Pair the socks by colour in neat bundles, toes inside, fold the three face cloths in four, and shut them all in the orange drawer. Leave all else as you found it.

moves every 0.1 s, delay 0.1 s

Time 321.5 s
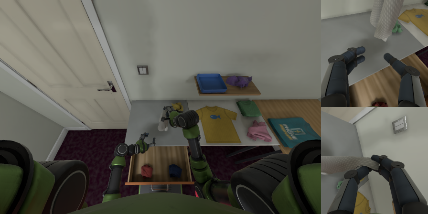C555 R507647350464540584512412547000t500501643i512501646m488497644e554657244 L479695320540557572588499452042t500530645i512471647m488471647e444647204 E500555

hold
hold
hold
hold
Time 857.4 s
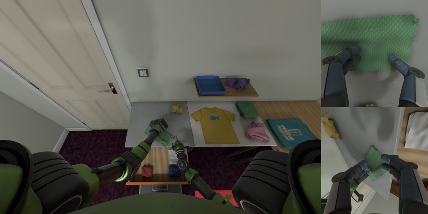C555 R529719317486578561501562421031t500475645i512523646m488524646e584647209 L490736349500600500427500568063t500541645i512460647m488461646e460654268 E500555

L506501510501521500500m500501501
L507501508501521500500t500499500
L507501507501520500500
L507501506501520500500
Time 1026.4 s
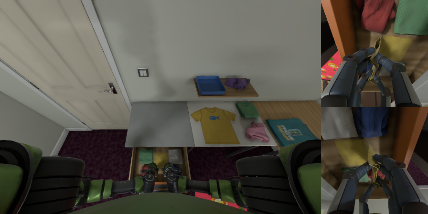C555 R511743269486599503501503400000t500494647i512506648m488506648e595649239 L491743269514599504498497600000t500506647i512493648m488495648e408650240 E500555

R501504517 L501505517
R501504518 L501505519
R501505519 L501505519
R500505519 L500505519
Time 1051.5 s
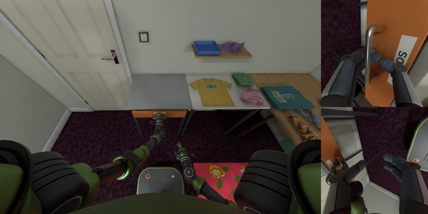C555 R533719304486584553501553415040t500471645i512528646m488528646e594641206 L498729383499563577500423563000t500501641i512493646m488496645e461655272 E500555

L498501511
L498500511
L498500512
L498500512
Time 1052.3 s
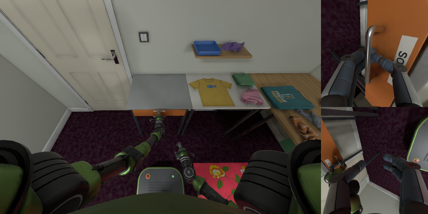C555 R533719304486584553501553415040t500471645i512528646m488528646e594641206 L497729387499564577500423564000t500500641i512493646m488496645e462653276 E500555

L498500510
L498500509
L498500509
L498500508
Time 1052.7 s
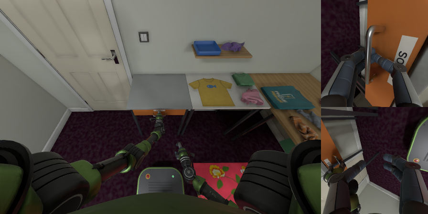C555 R533719304486584553501553415040t500471645i512528646m488528646e594641206 L497729390499564577500423564000t500500641i512493646m488496645e464652279 E500555

L498500508
L498500508
L498500509
L498500511
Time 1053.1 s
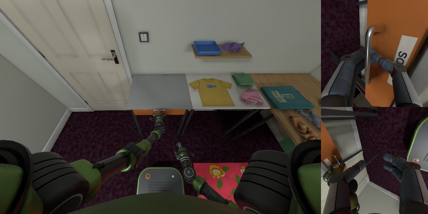C555 R533719304486584553501553415040t500471645i512528646m488528646e594641206 L497729390500564577500423564000t500500641i512493646m488496645e464651281 E500555

L498501512
L499501501
hold
hold
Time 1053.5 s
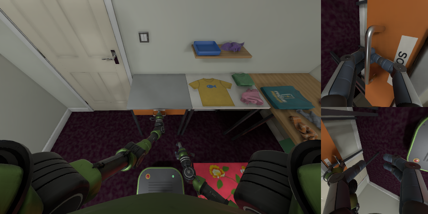C555 R533719304486584553501553415040t500471645i512528646m488528646e594641207 L497730391500564577500423564000t500500641i512493646m488496645e464651281 E500555

hold
L499500502500500500500
hold
L498499502t500504503i500502500m500501500
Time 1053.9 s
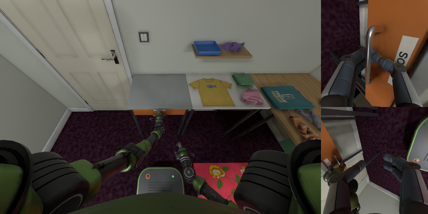C555 R533719304486584552501553415040t500471645i512528646m488528646e594641205 L498730390499564577500423564000t500500641i512493646m488496645e464652279 E500555

L498499500t500511503i500496500m500495500
L498499498t500520504i500488501m500485501
L499499495t500524504i500485500m500482501
L499498494t500525504
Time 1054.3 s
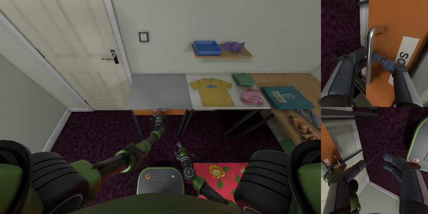C555 R533716303486584552501553415040t500471645i512528646m488528646e595638205 L497727388499564577500423564000t500505641i512487646m488489646e464649277 E500555

L500497496t500524504
L500497498t500523504
L500497499t500522504
L500497500t500521504m500499500
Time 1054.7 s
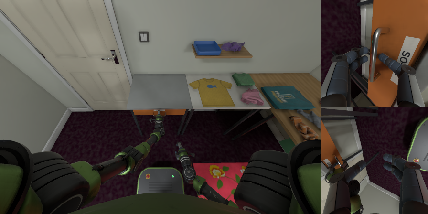C555 R533719304486584552501553415040t500471645i512528646m488528646e594641205 L497730386499564577500423564025t500519643i512478646m488478647e462653275 E500555

Lt500520504
L500496502501499499500t500519504
L500496502t500519504
hold
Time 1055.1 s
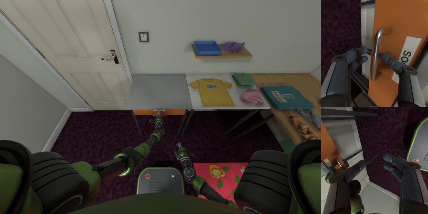C555 R533719304486584552501553415040t500471645i512528646m488528646e594641205 L497730385499564577500423564028t500523644i512477646m488477647e462654275 E500555

L500496503
L500496503501500500500
L500495502t500517503
L500495501
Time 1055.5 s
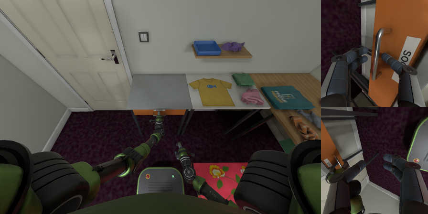C555 R533719304486584552501553415040t500471645i512528646m488528646e594641205 L497730385499564577500423564030t500525645i512477646m488477647e462654274 E500555

L500494500
L501492498
L501490495t500514502
L501488491
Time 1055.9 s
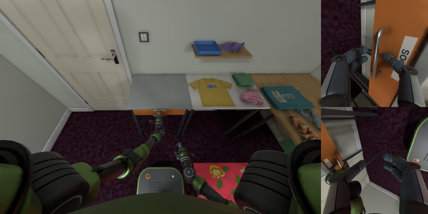C555 R533719304486584552501553415040t500471645i512528646m488528646e594641205 L497729383499564577500423564035t500530647i512477646m488477647e460655271 E500555

L500485485t500509501
L500482479t500504500
L500479472t500495499
L500479471t500488498
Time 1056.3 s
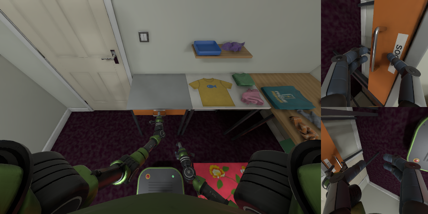C555 R533717303486584552501553415040t500471645i512528646m488528646e595638205 L497721378499564577499423564043t500538648i512477646m488477647e458654264 E500555

L500485479t500488498
L499492488t500491498
hold
hold
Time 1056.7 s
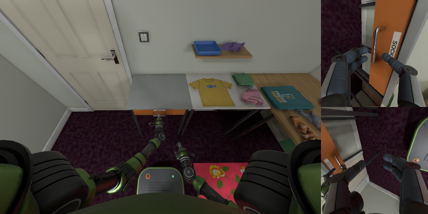C555 R533719304486584552501553415040t500471645i512528646m488528646e594641205 L497720373499564577499423564031t500525645i512477646m488477647e452659257 E500555

Lt500499500
hold
hold
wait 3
L496497491t500507500i500493500m500493500
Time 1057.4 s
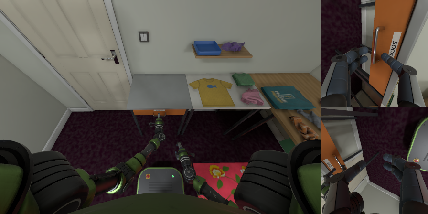C555 R533716303486584552501553415040t500471645i512528646m488528646e595638205 L497717372499564577499423564030t500524645i512477646m488477647e453656255 E500555

L494495483498500500500t500515500i500484500m500485500
L490493472497500500500t500523500i500477500m500477500
L488491465495500500500t500519500i500480500m500480500
L485490458494501500500
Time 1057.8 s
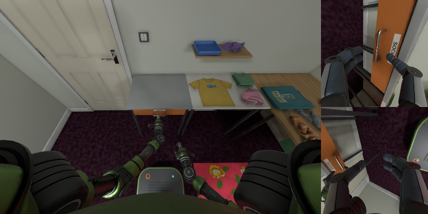C555 R533716303486584552501553415040t500471645i512528646m488528646e595638205 L494715365498566575499425566069t500544646i512458647m488458647e447657248 E500555

L484489454494501499500
L482489451494501499500t500502500
L481490450494501499500
L480492450493502498500
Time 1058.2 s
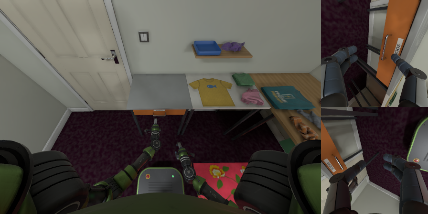C555 R533719304486584552501553415040t500471645i512528646m488528646e594641205 L489715350500571570500430571079t500549646i512452646m488452647e436659237 E500555

L479495450493502497500
L479496450493503496500
L478497450493503496500
L478497450493503496500
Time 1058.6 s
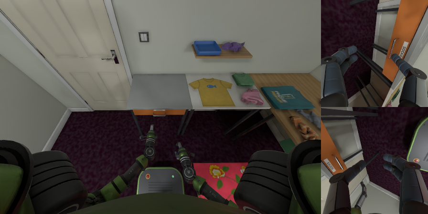C555 R533719304486584552501553415040t500471645i512528646m488528646e594641205 L483714336504576565499435576079t500549646i512452646m488452647e427656227 E500555

L478498451494504496500
L479498453494504496500
L481498457494503496500
L484498464495502496500
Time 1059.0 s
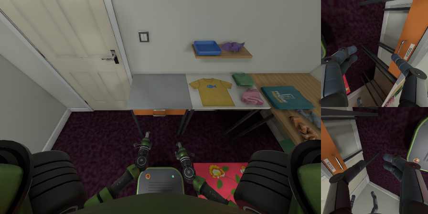C555 R533719304486584552501553415040t500471645i512528646m488528646e594641205 L477713320510580559500440580079t500549646i512452646m488452647e415650217 E500555

L488499472496502497500
L492500482
hold
hold
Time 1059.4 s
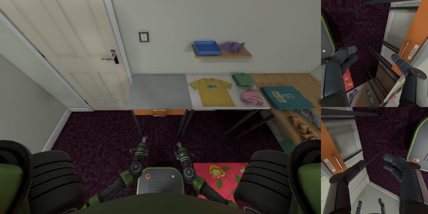C555 R533719304486584552501553415040t500471645i512528646m488528646e594641206 L473713311514582556500444583079t500549646i512452646m488452647e407645211 E500555

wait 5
L500500501
hold
hold
hold
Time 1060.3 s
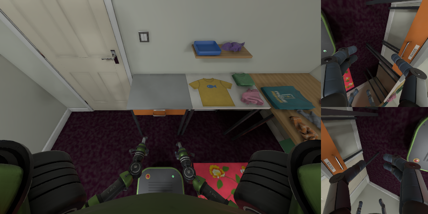C555 R533719304486584552501553415040t500471645i512528646m488528646e594641206 L473713311514582555500444583079t500549646i512452646m488452647e407645211 E500555

hold
hold
hold
hold
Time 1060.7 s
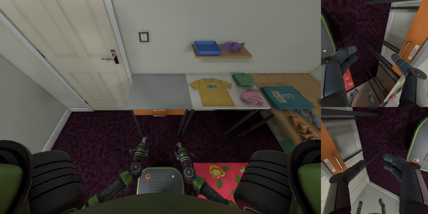C555 R533719304486584552501553415040t500471645i512528646m488528646e594641206 L473713311514582555500444583079t500549646i512452646m488452647e407645211 E500555

hold
hold
hold
hold
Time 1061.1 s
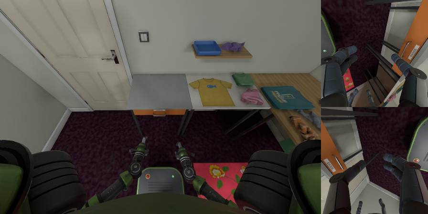C555 R533719304486584552501553415040t500471645i512528646m488528646e594641206 L473713311514582555500444583079t500549646i512452646m488452647e407645211 E500555

done
